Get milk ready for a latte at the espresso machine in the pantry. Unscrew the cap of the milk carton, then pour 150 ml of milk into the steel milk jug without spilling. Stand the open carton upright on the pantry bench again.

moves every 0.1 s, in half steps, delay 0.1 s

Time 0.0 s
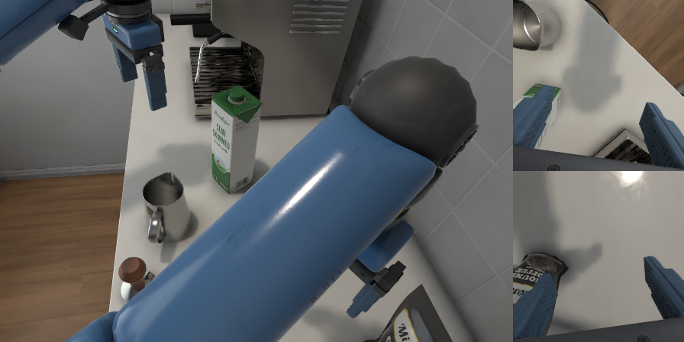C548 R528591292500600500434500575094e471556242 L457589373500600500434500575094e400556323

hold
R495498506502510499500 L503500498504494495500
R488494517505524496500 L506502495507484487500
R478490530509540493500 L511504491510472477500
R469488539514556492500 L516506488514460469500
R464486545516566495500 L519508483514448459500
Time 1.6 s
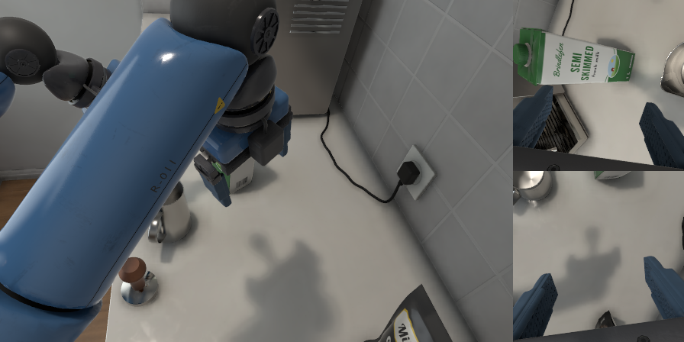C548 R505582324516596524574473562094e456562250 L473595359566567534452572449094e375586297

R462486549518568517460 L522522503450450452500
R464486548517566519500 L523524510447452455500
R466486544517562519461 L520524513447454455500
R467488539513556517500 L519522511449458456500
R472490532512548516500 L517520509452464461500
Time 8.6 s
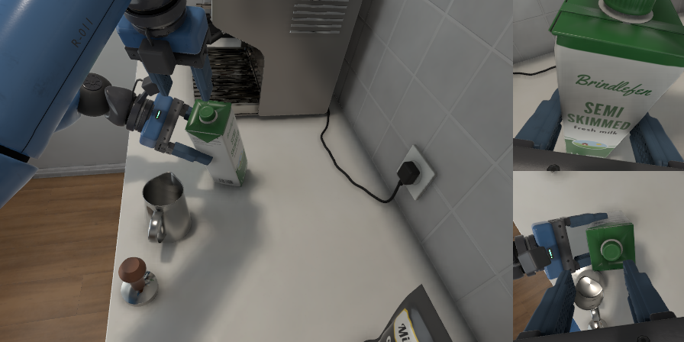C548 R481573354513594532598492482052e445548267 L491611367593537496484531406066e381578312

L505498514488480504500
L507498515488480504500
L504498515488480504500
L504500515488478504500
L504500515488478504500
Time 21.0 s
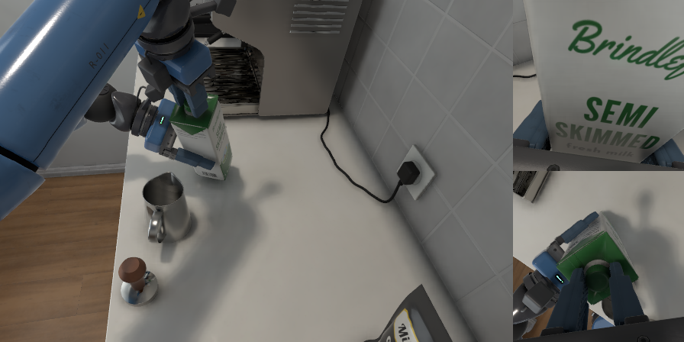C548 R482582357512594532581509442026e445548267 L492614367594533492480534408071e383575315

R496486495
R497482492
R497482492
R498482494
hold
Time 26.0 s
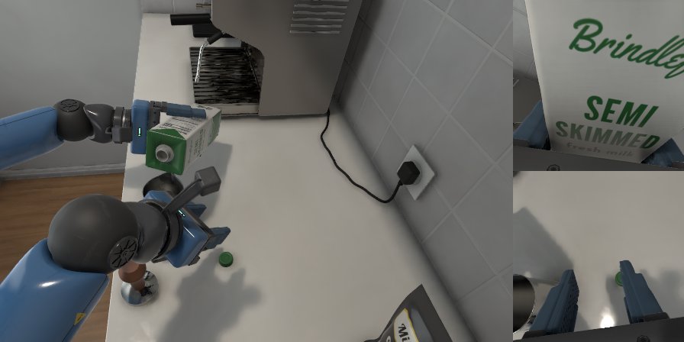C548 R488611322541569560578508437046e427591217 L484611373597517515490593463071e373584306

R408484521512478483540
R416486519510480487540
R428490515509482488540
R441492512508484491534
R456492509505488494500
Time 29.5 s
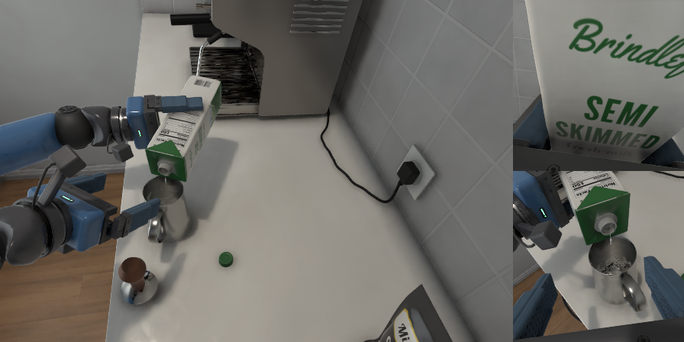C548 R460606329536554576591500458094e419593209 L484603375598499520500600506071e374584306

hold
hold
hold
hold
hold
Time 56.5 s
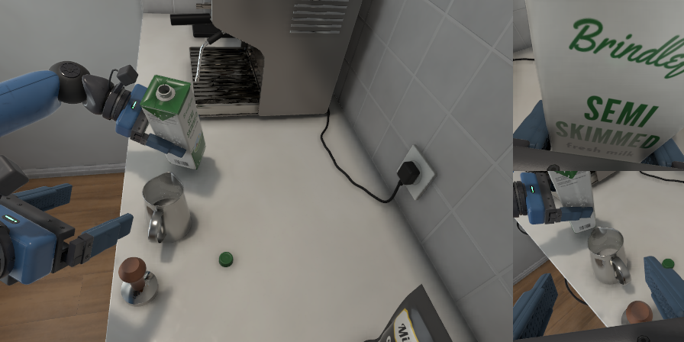C548 R455596314536554576591500458094e416595198 L477613372591540489477527406071e376578316

L493502498472500506500
L493504498474500505500
L493516498479500506500
L494528499485500504500
L497530500
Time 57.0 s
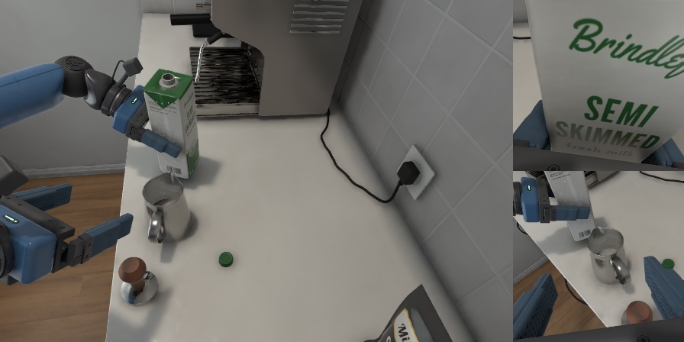C548 R455596314536554576591500458094e416595198 L475616372589541479476502403071e378574321

L500524500
L500514500
hold
hold
hold
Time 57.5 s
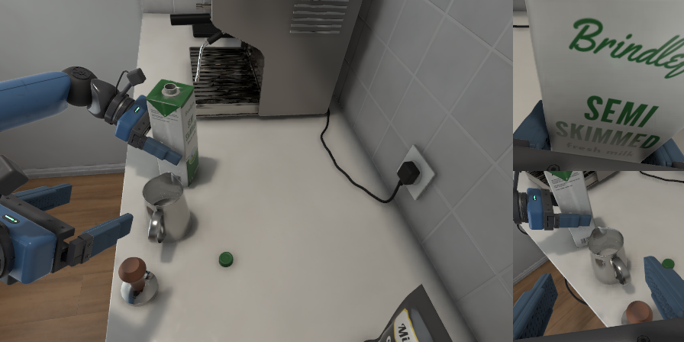C548 R455596314536554576591500458094e416595198 L475620372589540479477501403071e378573322

hold
hold
R501500502
hold
hold
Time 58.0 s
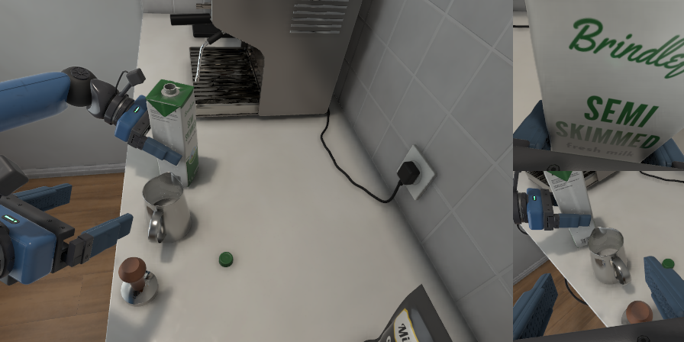C548 R455596315536554576591500458094e416595198 L475620372589540479477501403071e378573322

hold
hold
hold
L499502498498500501524
hold
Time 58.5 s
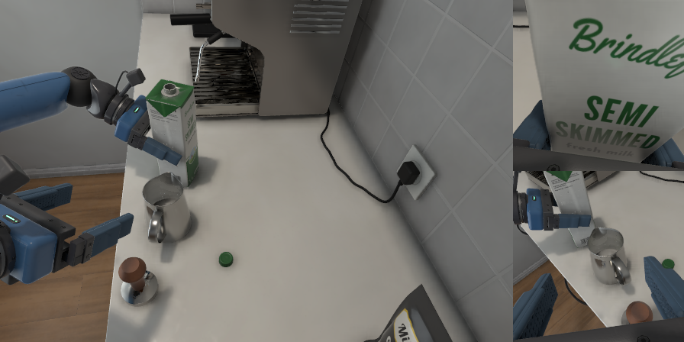C548 R455596315536554576591500458094e416595198 L475620372589540479477501403071e378573322

hold
hold
hold
hold
hold
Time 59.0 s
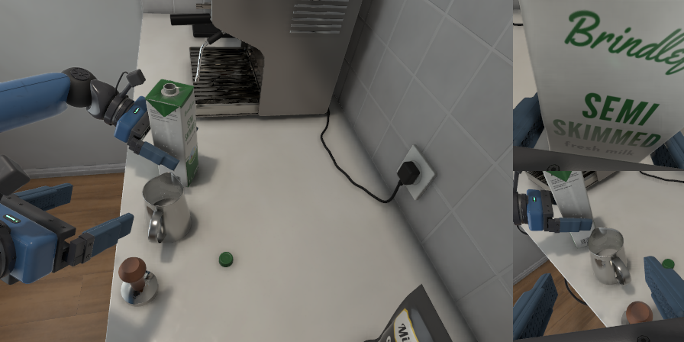C548 R455596315536554576591500458094e416595198 L475621372589541479477500403094e378573322

L490492503
L473486508
L456480511
L444474513
L439472512
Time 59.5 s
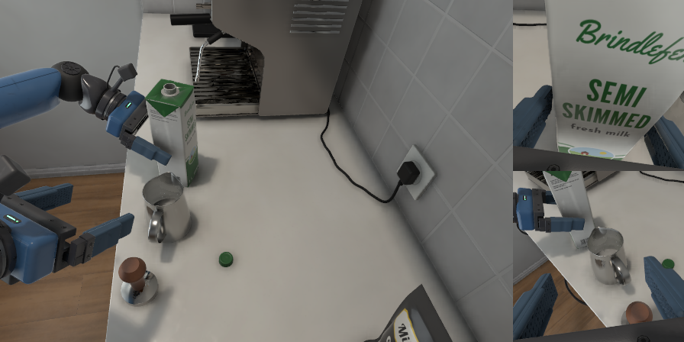C548 R455596315536554576591500458094e416595198 L468617374589541479477500403094e373577320

L440472514
L447474513
L456478509
L466484506
L474488505
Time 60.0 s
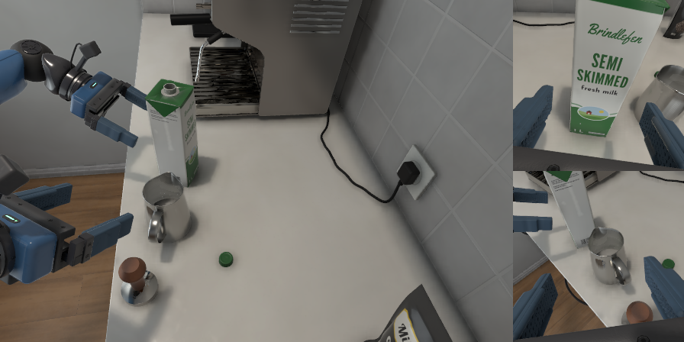C548 R455596315536554576591500458094e416595198 L453611377589541479477500403094e365581318

L485492504
hold
hold
hold
hold
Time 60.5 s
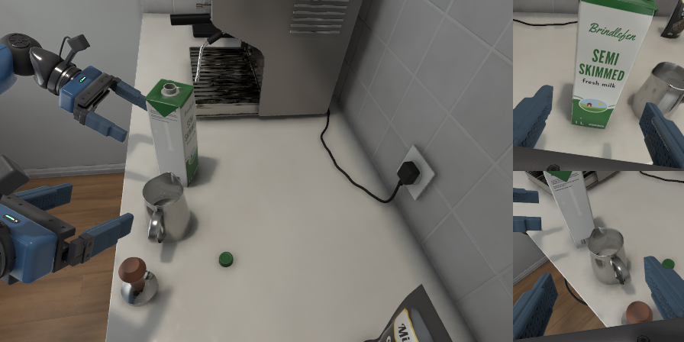C548 R455596315536554576591500458094e416595198 L451609377589541479477500403094e365581318

hold
hold
hold
hold
hold
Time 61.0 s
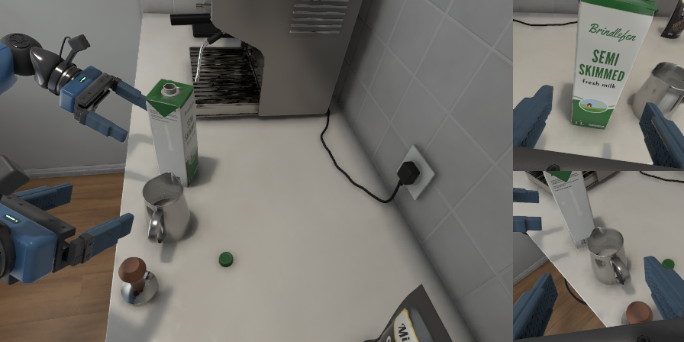C548 R455596315536554576591500458094e416595198 L451609377589541479477500403094e365581318

hold
hold
hold
hold
hold
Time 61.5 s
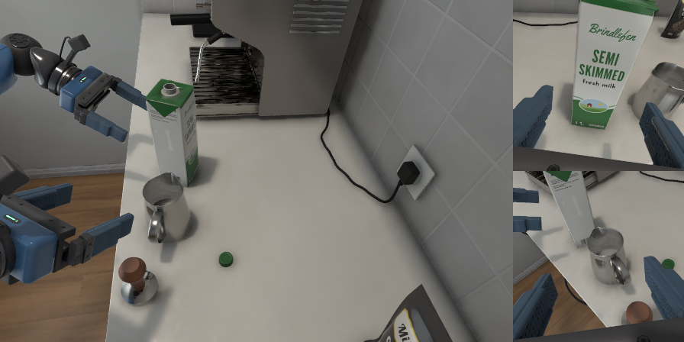C548 R455596315536554576591500458094e416595198 L451609377589541479477500403094e365581318

hold
hold
hold
hold
hold
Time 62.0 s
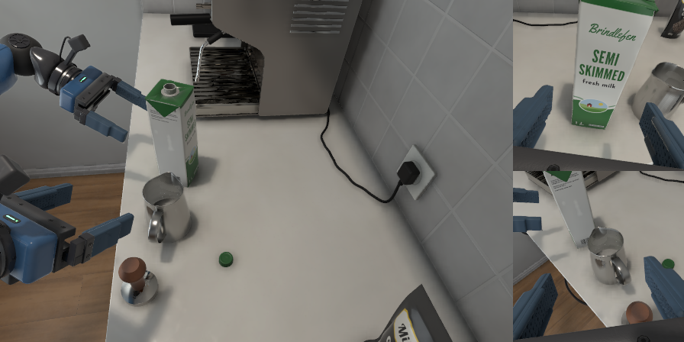C548 R455596315536554576591500458094e416595198 L451609377589541479477500403094e365581318

hold
hold
hold
hold
hold
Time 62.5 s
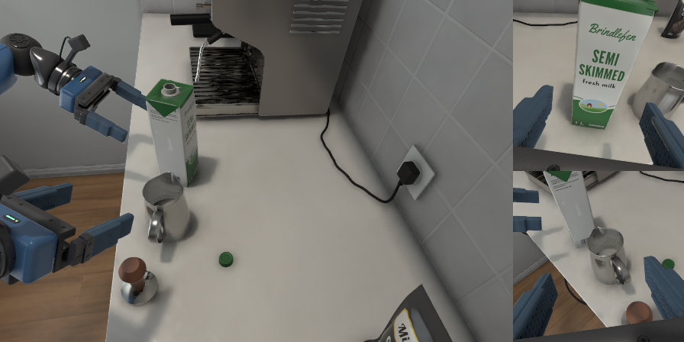C548 R455596315536554576591500458094e416595198 L451609377589541479477500403094e365581318

hold
hold
hold
hold
hold
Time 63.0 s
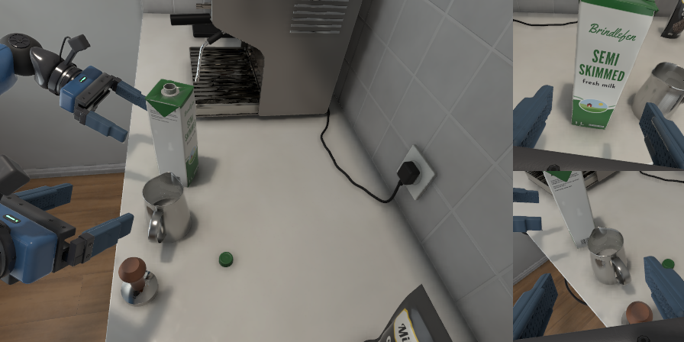C548 R455596315536554576591500458094e416595198 L451609377589541479477500403094e365581318

hold
hold
hold
hold
hold
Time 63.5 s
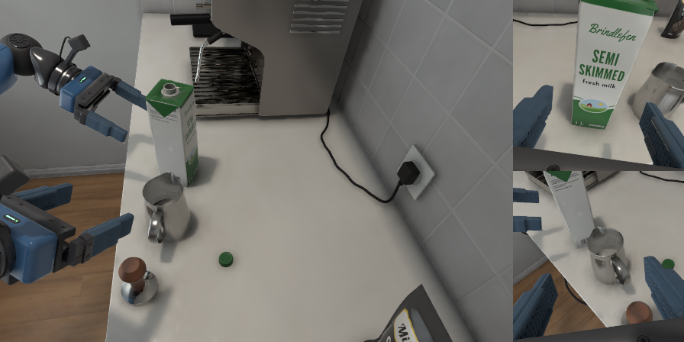C548 R455596315536554576591500458094e416595198 L451609377589541479477500403094e365581318

done
